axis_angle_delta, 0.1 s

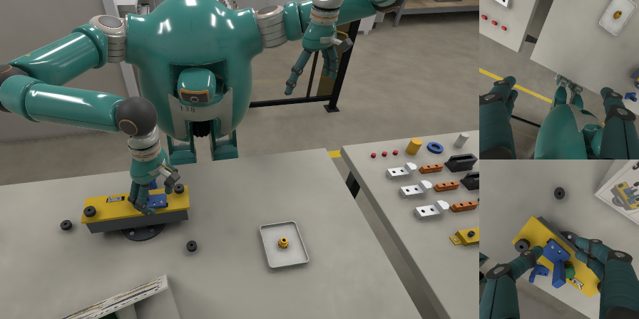R 472 -141 980, 1 -1 -100, 71 -70 1, 49, tips 0 -33 145, 12 33 146, -12 33 147. L 300 270 1152, 1 0 -100, 42 -91 1, 126, tips 0 75 145, 12 -74 147, -12 -74 147. Base. Camera 939 -50 1548, -69 15 -70, 20 98 2

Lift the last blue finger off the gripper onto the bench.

right position: -1.4 -1.2 0.3; rotation: -0.01 0.00 1.00 25.0; gripper: 4.9; thumb: 0.0 0.0 0.0; index: 0.0 0.0 0.0; middle: 0.0 0.0 0.0
left position: 0.0 0.0 0.0
